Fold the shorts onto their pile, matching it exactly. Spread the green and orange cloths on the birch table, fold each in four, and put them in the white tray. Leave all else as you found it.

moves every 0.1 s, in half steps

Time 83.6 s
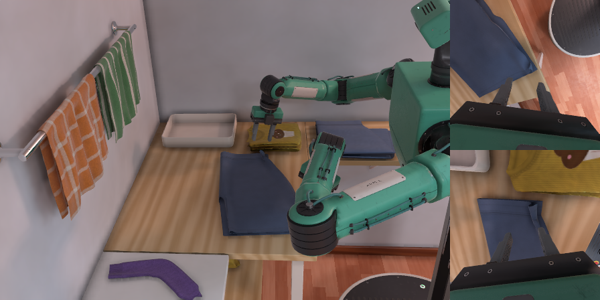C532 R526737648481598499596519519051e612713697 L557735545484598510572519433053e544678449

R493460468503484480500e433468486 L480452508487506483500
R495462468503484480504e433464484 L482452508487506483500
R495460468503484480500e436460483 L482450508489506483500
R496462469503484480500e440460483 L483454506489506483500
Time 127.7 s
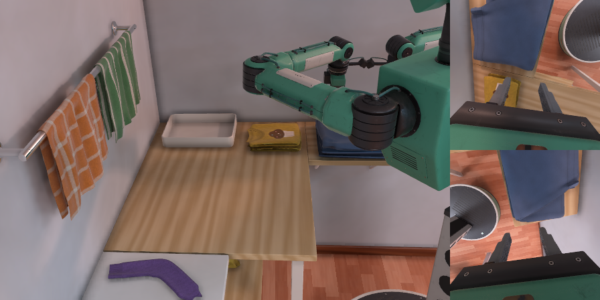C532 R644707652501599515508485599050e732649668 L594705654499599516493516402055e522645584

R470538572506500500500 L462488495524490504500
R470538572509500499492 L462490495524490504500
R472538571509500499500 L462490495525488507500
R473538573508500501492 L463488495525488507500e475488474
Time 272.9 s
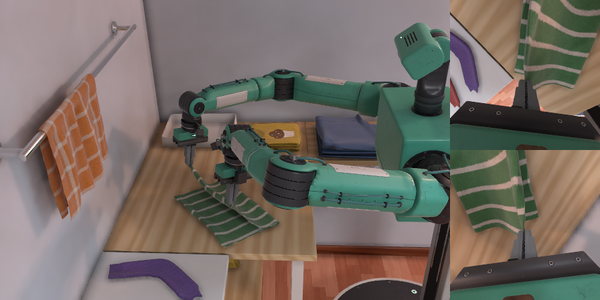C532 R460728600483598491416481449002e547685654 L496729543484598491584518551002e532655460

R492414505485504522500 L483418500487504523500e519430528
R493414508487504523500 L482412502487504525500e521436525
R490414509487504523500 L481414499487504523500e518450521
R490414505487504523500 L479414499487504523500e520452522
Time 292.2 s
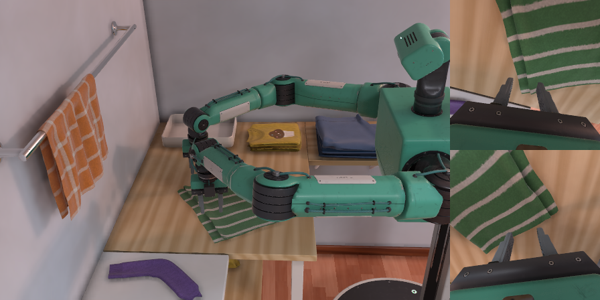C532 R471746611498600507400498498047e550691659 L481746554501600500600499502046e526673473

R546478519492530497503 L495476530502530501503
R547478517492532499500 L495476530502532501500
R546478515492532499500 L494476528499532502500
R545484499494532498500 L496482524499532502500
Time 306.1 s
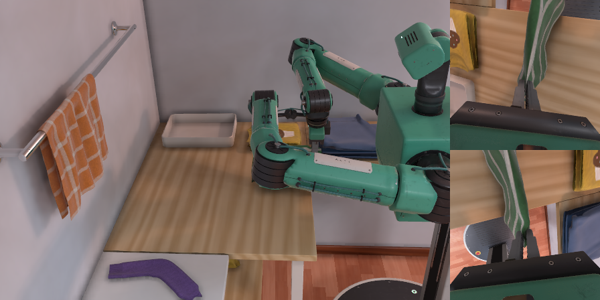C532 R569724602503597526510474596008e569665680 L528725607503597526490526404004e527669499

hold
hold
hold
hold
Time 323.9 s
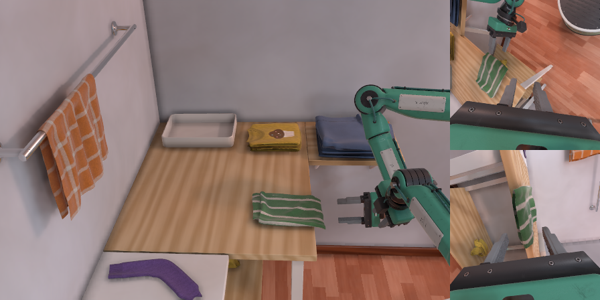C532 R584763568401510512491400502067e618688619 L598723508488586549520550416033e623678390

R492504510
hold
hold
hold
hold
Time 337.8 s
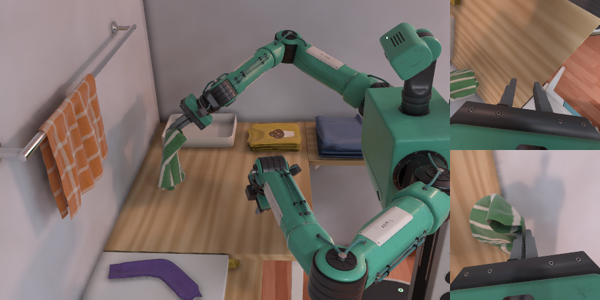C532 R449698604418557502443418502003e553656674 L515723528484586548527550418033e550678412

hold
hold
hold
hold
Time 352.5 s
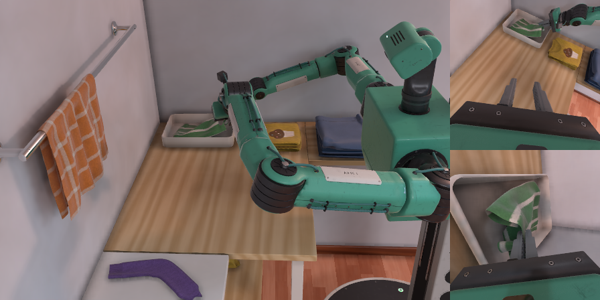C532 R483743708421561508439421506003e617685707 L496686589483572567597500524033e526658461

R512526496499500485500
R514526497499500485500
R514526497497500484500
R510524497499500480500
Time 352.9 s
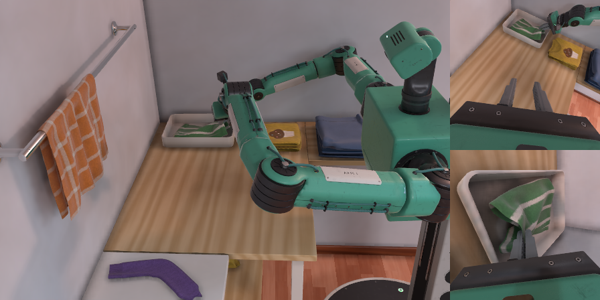C532 R485749708429570507431428507003e615685707 L496686589483572567597500524033e526658461

R506522496497500478500
R503522497497500478500
R505522498497500478500
R505522498499500478500
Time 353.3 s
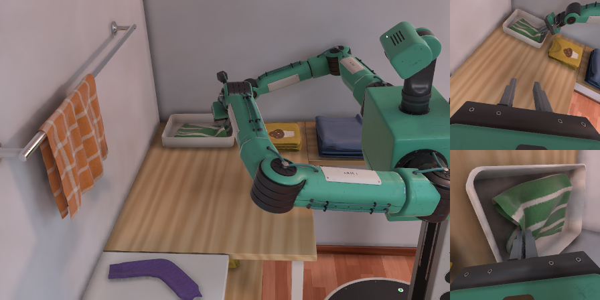C532 R486755708441580506420441508003e609684707 L496686589483572567597500524033e526658461

R505520498499500480500
R504512499498500487500
R503502497
R503498499501502498500
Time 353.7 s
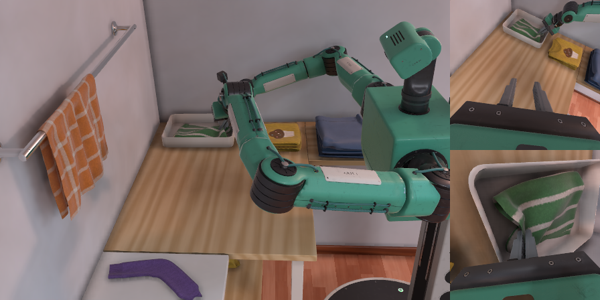C532 R486757708447585505416447508003e605684706 L496686589483572567597500524033e526658461

hold
hold
hold
R496486499499500491500
R490474498497500484500
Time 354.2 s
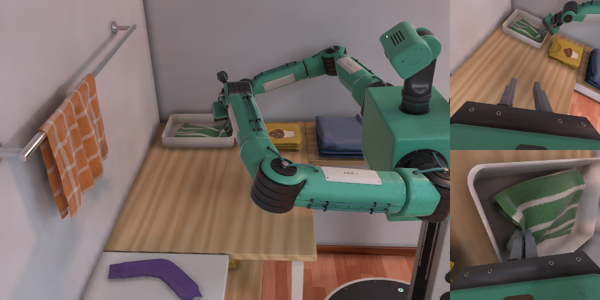C532 R486757708449586506414449509003e604684706 L496686589483572567597500524033e526658461

R486468497498498482500
R488468498498500482500
R490468498499500480500
R490468498499500480500e452480485
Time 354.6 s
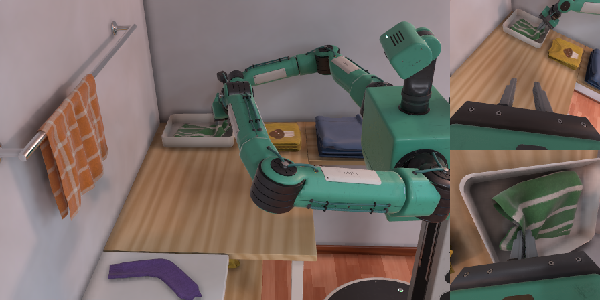C532 R483751708461592504408461510003e596682704 L496686589483572567597500524033e526658461

R488468498499500480500
R487468500498500482500
R483472500498500482500
R480474501499500485500
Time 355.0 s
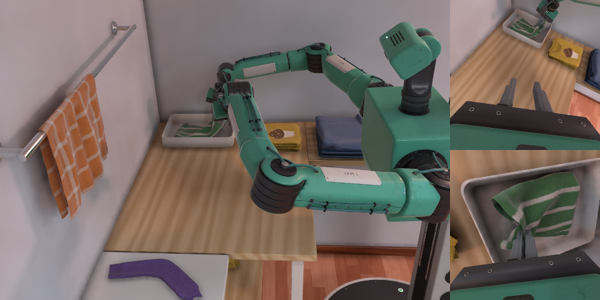C532 R480745709474597502404474510003e586678701 L496686589483572567597500524033e526658461

R479476499499500485500
R479476499499500485500
R478476501499500485500
R478476501499500485500
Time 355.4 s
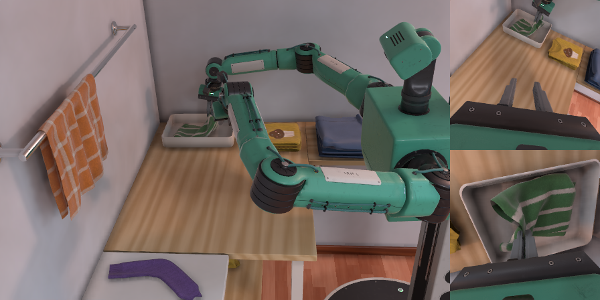C532 R475740709485599501402485510003e575676695 L496686589483572567597500524033e526658461

R478476501499500485500
R479476499499500485500
R479476499501500485500
R481476499500500487500
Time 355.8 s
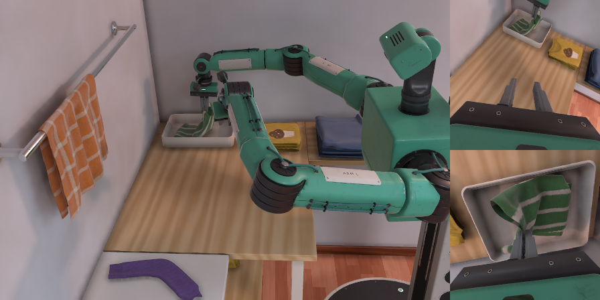C532 R470736710496600500401496510003e563674687 L496686589483572567597500524033e526658461

R490484498499500491500
hold
hold
hold
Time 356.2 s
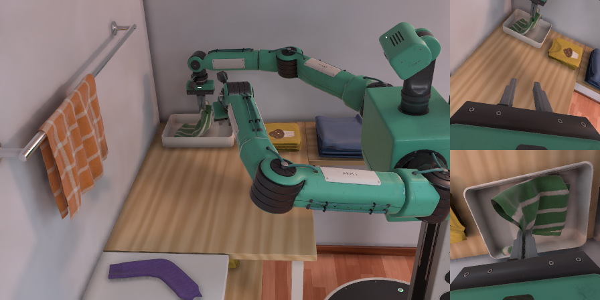C532 R468734710500600500401500510003e558674683 L496686589483572567597500524033e526658461

hold
hold
hold
R503496497
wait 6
R511512500501490498500
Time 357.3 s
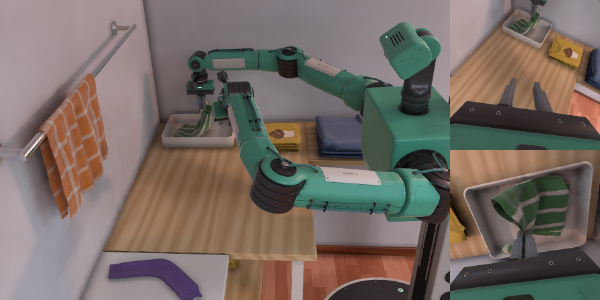C532 R468734710500600500401500510003e558674683 L496686589483572567597500524033e526658461

R520526503501480496500
R524534504499476496500
R524532504499476496500
R522532504500476494500e499510497
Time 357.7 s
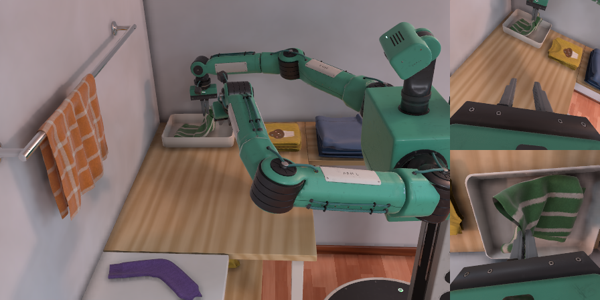C532 R472741711503600500400503494003e560677686 L496686589483572567597500524033e526658461

R522530504501478496500
R519528501
R516528502499496502500
R513526500499498504500
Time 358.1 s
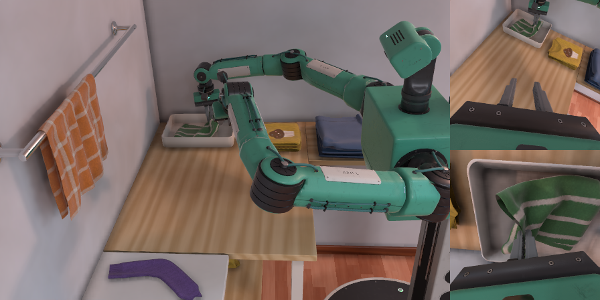C532 R475748712504600501401504484003e562679688 L496686589483572567597500524033e526658461

R513526500500500506500
R513526498500500506500
R513526498498500506500
R512518491499504508500
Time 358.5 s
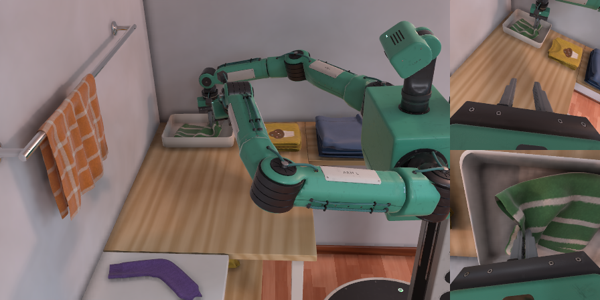C532 R478754712500600500401500484003e567681691 L496686589483572567597500524033e526658461

R511508481500510511500
R513502475500512511500
R513500475498512512500
R513502475498512512500
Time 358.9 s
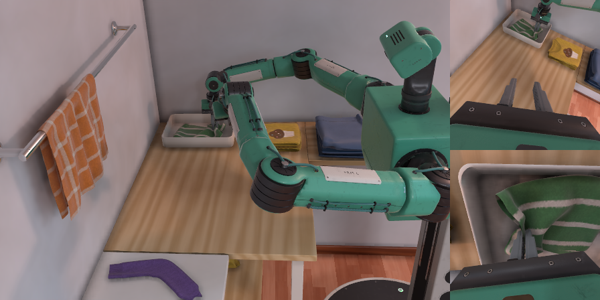C532 R480756708492600500401492492003e575681696 L496686589483572567597500524033e526658461

R513502477500512513500
R513502477500512513500e523496513
R512502479498510510500
R508500484500506506500
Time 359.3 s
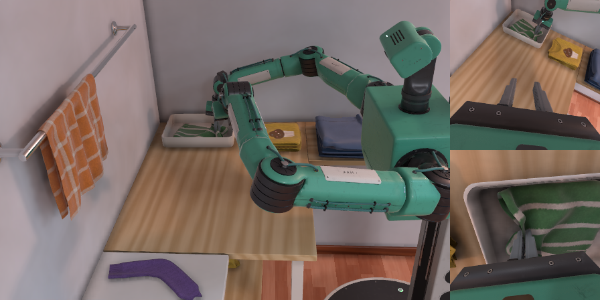C532 R482757704484599500401484500003e582680699 L496686589483572567597500524033e526658461

hold
hold
hold
hold
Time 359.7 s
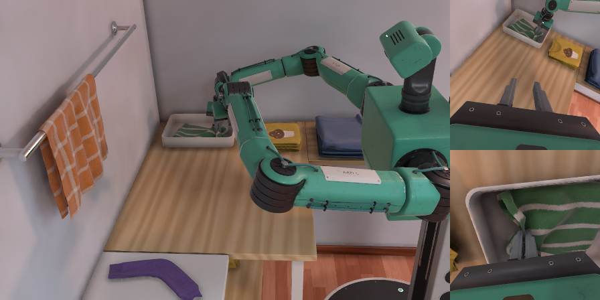C532 R482757703483599501401483501003e582680699 L496686589483572567597500524033e526658461

R504498495499498508500
R503500491499498515500
R503502491500496517500
R502500488500496517500
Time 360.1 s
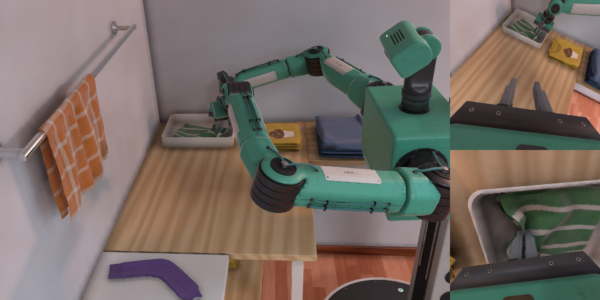C532 R483758702474596500404474499003e587681701 L496686589483572567597500524033e526658461

R502500488500496517500
R504500489500496517500
R504500489498496516500
R504500489498498516500
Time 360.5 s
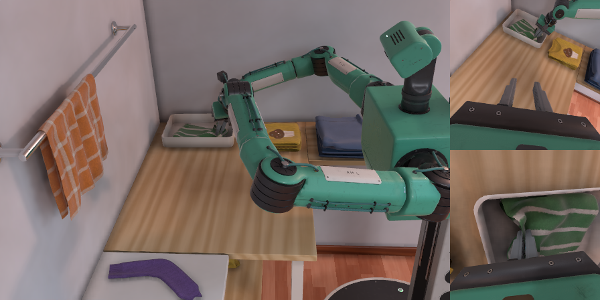C532 R483758699462593499407462497003e593683703 L496686589483572567597500524033e526658461

R505502491500500517500
R508502495501502515500
R510502495499504515500
R510502495500504513500
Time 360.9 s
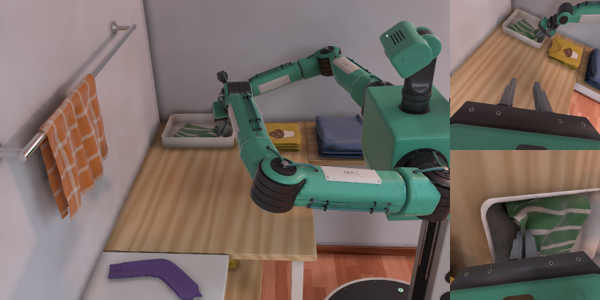C532 R484759698452588500412452499004e599684705 L496686589483572567597500524033e526658461

R508502496499504508500
hold
R503500499500500500500
hold
R503498499
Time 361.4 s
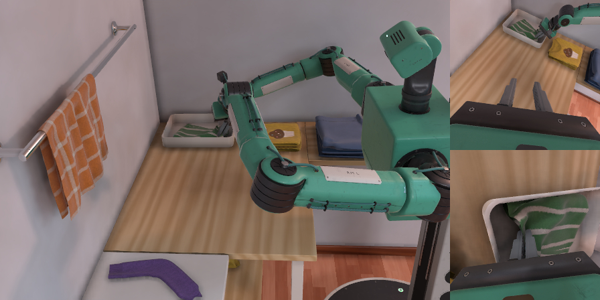C532 R485759698450586500414450500004e601684705 L496686589483572567597500524033e526658461

R499488502499502491500
R495476507500504483500
R493470508499504480500
R493466508501504481500
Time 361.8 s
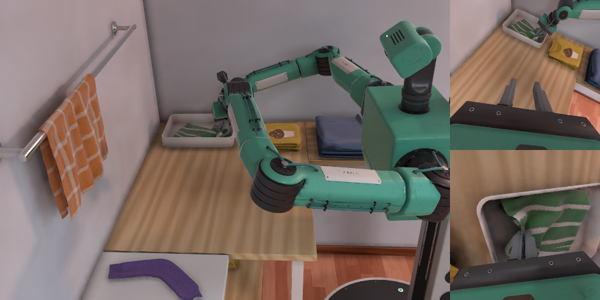C532 R484755700460592501409460502003e597683704 L496686589483572567597500524033e526658461

R495466509501504481500
R495466509501506481500
R487460506500504483500e453478483
R479454505499504485500
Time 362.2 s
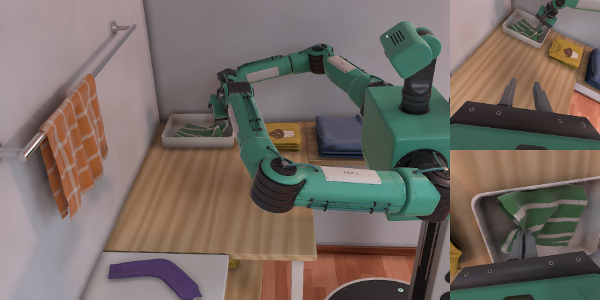C532 R481748702472596502404472505003e590680702 L496686589483572567597500524033e526658461

R475448504499504485500
R476450502499502485500
R476450502499502485500
R478450503499502485500
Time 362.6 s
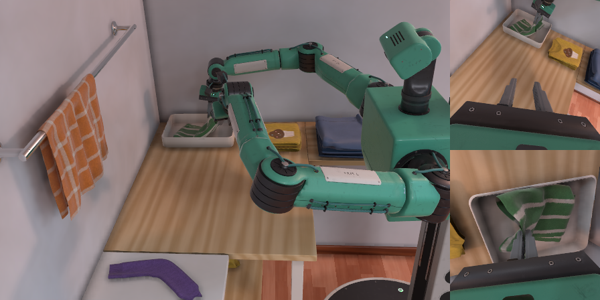C532 R475738703483599501402483507003e579676697 L496686589483572567597500524033e526658461

R478450503499504485500
R476450502499504485500
R477448500499504485500
R478452501500502487500
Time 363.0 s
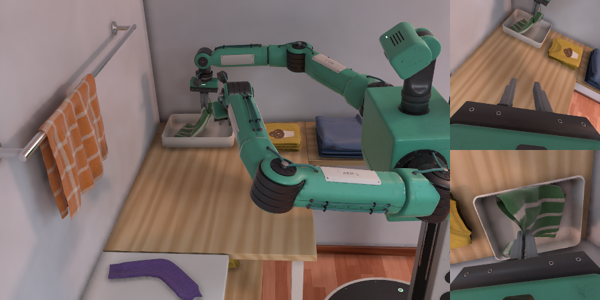C532 R470728704494600500401494510003e567672690 L496686589483572567597500524033e526658461

R487470500501500492500
R498488499
R504496499
hold
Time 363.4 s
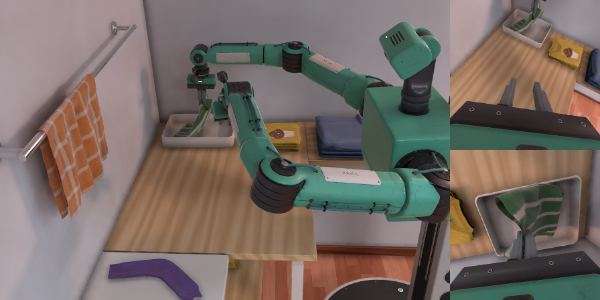C532 R469725704496600500401496510003e563671687 L496686589483572567597500524033e526658461

hold
hold
R504498499500502500500 L503498499 B500500501
R509498503 L506498502 B500499503
R514496507500502500500 L507498505500502500500 B500499504
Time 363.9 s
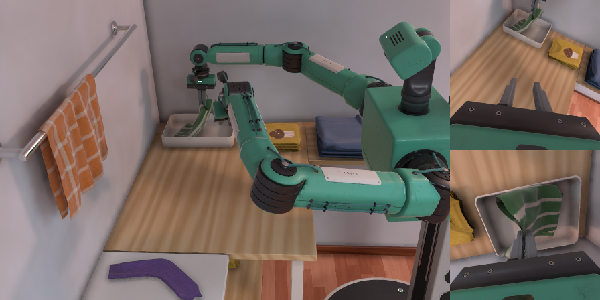C532 R469725704496600500401496510003e563671687 L496686589483572567597500525033e526658461

R517496511500502500500 L507498509500504500500 B500498506
R522496515500504500500 L507498511500504500500 B500498508
R526496516501504498500e514496507 L509498512500504500500 B500498511
R531496520501506498500e517496511 L510498514500504500500 B501497512
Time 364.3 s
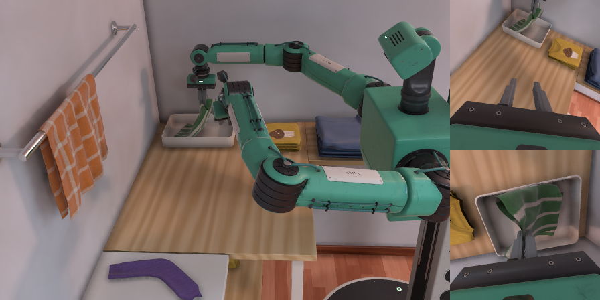C532 R469725705497600500401497510003e563670689 L496686589483572567597500524033e527658462

R532496522500506500500e521500514 L511498517502506501500 B501496513
R537498528500506500500 L513500522502506501500 B500496515
R542498532500506500500 L513500524500506500500 B500496517
R545494529500508500500 L515496523500506500500 B501496518
